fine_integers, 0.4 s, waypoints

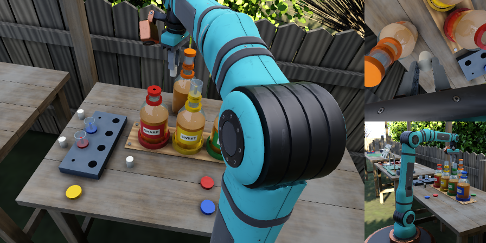R 700 24 257, 0 0 -100, -79 62 0, 23. Camera -23 169 691, 70 -19 -69, -18 -98 9
69986,2448,25726,-13699,28222,-3,2316

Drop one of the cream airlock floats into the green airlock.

58218,-7978,31681,-13690,28264,-26,1925
